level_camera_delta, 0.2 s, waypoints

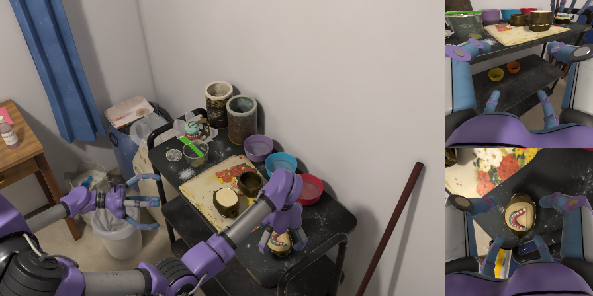R 101 1314 906, -4 100 9, 77 9 -63, 118, tips 0 -69 179, 69 0 178, 0 69 179, -69 0 178. L -335 1405 1131, 98 18 7, 17 -70 -70, 153, tips 0 86 179, 86 0 179, 0 -86 179, -86 0 179. Camera 2176, -4 71 70, 100 6 0

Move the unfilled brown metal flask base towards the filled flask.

R501519502497501503499t500500500i500500500m500500500r500500500 L500500500t500500500i500500500m500500500r500500500
